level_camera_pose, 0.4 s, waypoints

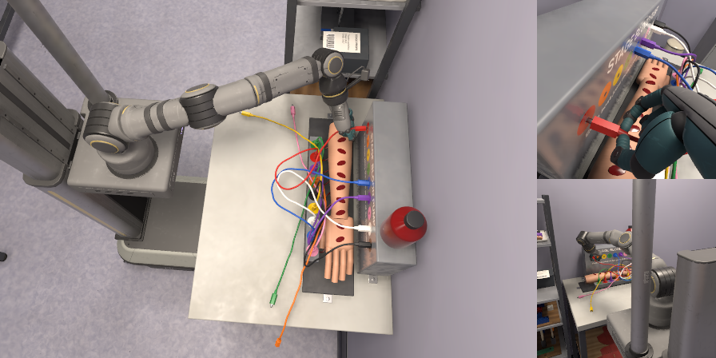R 223 931 493, 48 87 10, -11 17 -98, 0, tips 14 31 90, 18 46 92, 6 38 53. Base. Camera 1901, -1 94 35, 100 1 0
R556733373548587510489517402000t500500500i500500500m500500500 B500500500

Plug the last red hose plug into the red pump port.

R556731374548587512493517402000t502512494i500489493
